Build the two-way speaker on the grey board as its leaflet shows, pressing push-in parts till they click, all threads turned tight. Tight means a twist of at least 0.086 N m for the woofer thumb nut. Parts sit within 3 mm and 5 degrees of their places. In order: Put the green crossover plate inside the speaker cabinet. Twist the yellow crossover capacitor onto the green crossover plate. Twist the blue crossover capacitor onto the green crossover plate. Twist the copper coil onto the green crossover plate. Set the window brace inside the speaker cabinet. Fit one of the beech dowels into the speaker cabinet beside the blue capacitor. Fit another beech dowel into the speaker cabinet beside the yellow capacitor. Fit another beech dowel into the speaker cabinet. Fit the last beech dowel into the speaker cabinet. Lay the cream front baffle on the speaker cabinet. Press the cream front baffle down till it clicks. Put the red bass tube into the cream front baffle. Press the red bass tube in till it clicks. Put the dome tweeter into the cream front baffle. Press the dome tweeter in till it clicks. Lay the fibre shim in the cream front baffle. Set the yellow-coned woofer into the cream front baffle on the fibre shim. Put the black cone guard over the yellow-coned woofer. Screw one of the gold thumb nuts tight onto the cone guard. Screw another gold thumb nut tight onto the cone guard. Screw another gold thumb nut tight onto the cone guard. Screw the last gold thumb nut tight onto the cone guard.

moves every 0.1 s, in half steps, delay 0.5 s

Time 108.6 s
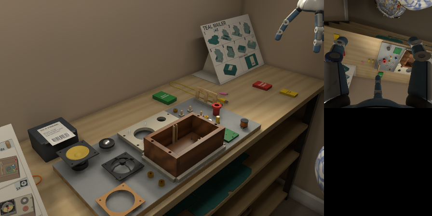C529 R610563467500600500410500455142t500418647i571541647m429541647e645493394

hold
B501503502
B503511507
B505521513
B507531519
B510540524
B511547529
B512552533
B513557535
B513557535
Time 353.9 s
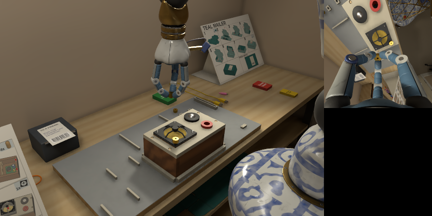C529 R506584425499600500494500400012t500486646i511506646m487508646e559485375

R502572500500498502500
R500550500
R500534500
R500516500
hold
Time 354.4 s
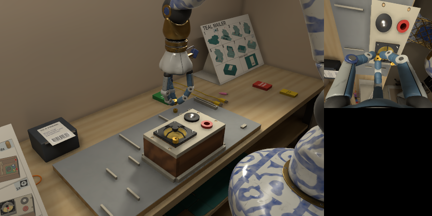C529 R508599434500600499536499407012t500486646i511506646m487508646e553489384

hold
hold
R500500500
R502500500
R504502501
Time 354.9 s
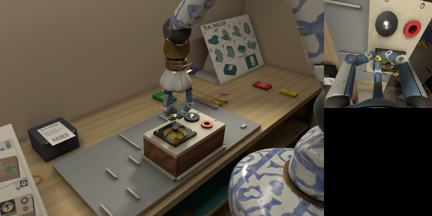C529 R508610434500600500536500407012t500486646i511506646m487508646e548493389

R504502501
R502504501
R500504500
R500506500e491504498
R500506500
R500506498
R502506500
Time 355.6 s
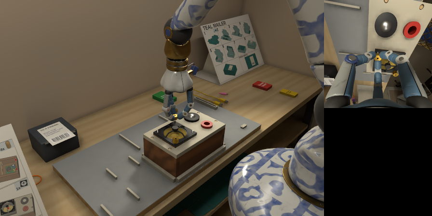C529 R509610434499600500536500407012t500486646i511506646m487508646e549493389

R500506500
R500504500
hold
hold
R500500500
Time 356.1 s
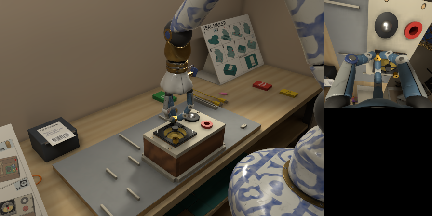C529 R509612434499600500536500407012t500486646i511506646m487508646e547494389

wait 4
R500500500498532500500i488495494m513493493
R500500500498564499500
R500500500500586498500t499509496m513492493
R500500500500596500500t499509496i487495493
R500500500500604500500t499508496m513491492
R500500502500602500500t499508496e478504479
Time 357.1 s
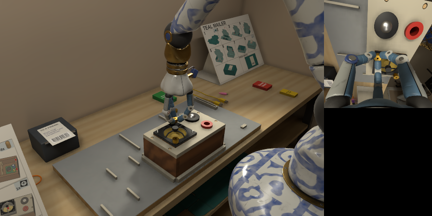C529 R509612434499600500533500406012t500486646i511506646m487508646e547494389

R500500502500604500500
R500500502500604498500
R500500502500606498500
R500500502500604500500
R501500504500602500500e476508479
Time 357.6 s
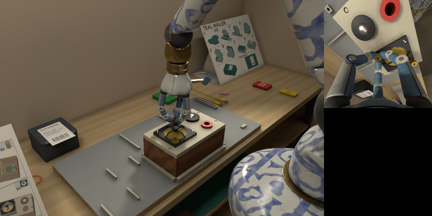C529 R509612434499600499458499409012t500487646i511506646m487508646e544494386

R501500504500604500500
R501500504500604500500
R503500503500604500500
R503500503500602500500e471516474
R503500503500602500500i484496492m511490493
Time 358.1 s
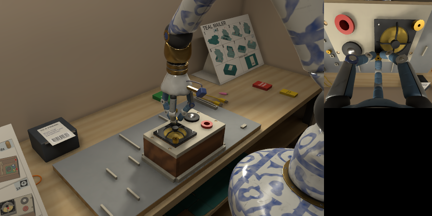C529 R508612433499600500401499485012t500487645i512507646m488509646e538496380

R503500503500606498500
R503500503500604498500
R505500503500604500500
R505500503500604500500e469524475
R505500503500606498500
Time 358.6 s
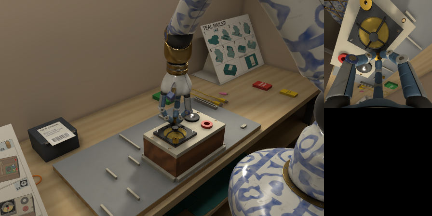C529 R508612433498600500441499581012t500486645i513506647m489508645e530500373

R502500501500602498500
R504500501500604500500
R504500501500604500500e471532476
R504500501500604500500
R502500500500604498500
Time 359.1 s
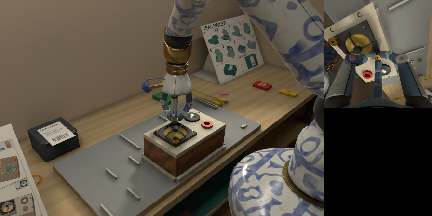C529 R508612434499600500535500594012t500486646i512506646m488507645e522506366

R502500500500604498500t500510495i486498493m512493493
R502500500500604500500e473536482
R502500500500604500500
R502500500500602500500t500507497i490497495m509494495
R502500500500590500500t500502499i497499498m503498498
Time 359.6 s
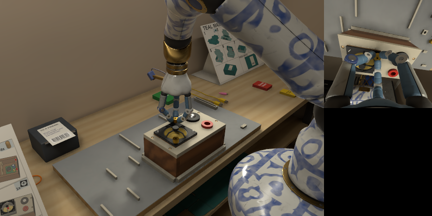C529 R508613434499600500598501522012t500485646i511506646m487507646e515514361

R500500500500568500500t500499500i501500500m500499500e486526493
R500500500500512500500t500498500m499500500
R500500500500454500500t500498500i501501500m499500500
R500500500500420500500t500498500i502501500m498501500
R500500500500402498500t500498500e517472510
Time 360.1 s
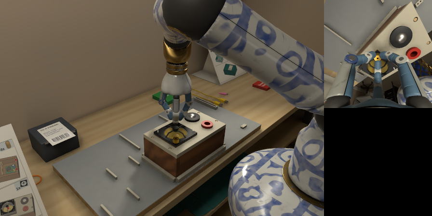C529 R509613434500600500573500432012t500486646i511506646m486507646e509522357

R500498500500396498500t500499500
R500498500500398500500i503502500e521468511
R500498498500396500500t500499500
R498500499500396500500m500501500
R498500499500394500500e525470517
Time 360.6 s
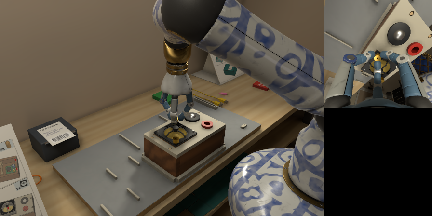C529 R508613434500600500587500451018t500483646i513508646m484508646e511519358

R500498500500396500500
R500498500500396500500
R500500500500396500500
R500500500500398500500e526478520
R500498500500398500500
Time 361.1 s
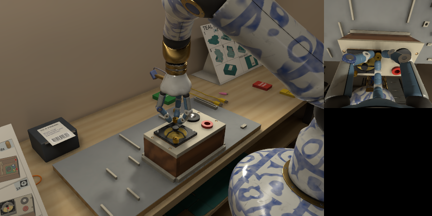C529 R508613434500600500589500546022t500481646i516509646m484509646e517510363

R500498498500396498500
R500500500500396498500
R500500500498398500500e525484525
R500500500498396500500
R502500500500396500500
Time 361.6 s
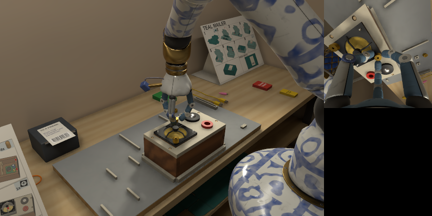C529 R508613434500600501511499599022t500481646i516509646m484510646e525503369

R500498500500396500500
R500498500500396500500e521490519
R500500500500396500500
R500500500500398500500
R500498500500396500500
